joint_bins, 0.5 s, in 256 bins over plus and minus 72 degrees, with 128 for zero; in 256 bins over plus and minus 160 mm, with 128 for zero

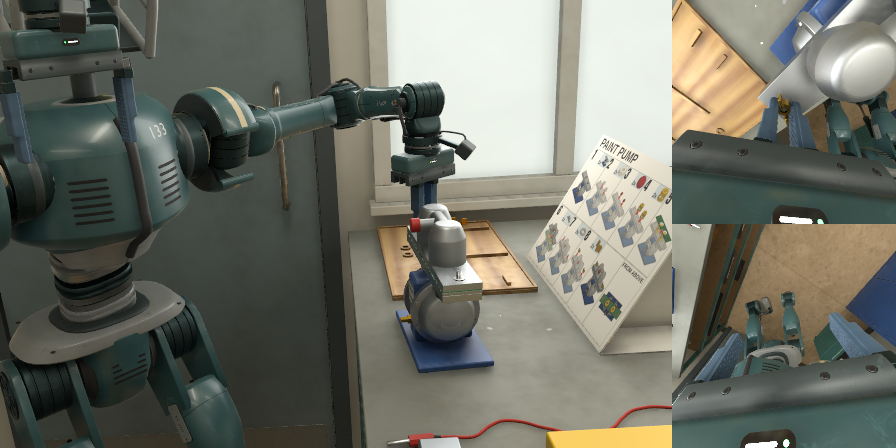R joints 155 37 -111 103 -37 100 -119, 320 -148 425, 0 0 -100, 0 -100 0, 110. L joints 72 95 -63 116 -85 97 14, 329 444 180, 0 0 -100, -14 -99 0, 15. Torso joints 410. Base. Camera 1057 -465 558, -69 65 -31, 70 71 -6

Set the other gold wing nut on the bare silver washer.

128 128 128 128 128 128 128 255 128 128 128 128 128 128 128 72 128 128 128 128
